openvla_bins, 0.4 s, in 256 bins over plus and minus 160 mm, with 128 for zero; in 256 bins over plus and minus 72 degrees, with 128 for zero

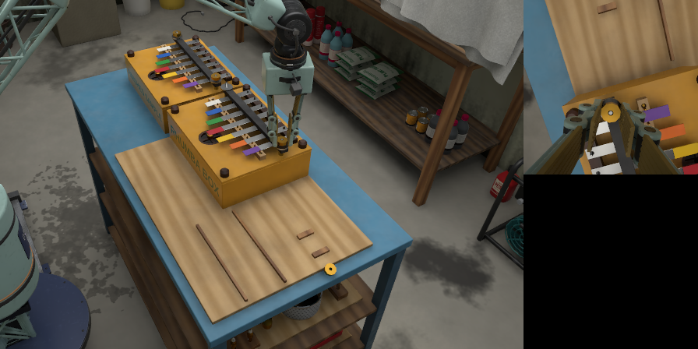R 57 -105 1422, -3 73 68, -99 6 -11, 29. Base. Camera 1072, 3 -73 -68

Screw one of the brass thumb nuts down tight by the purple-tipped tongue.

128 128 128 126 173 170 31 128 128 128
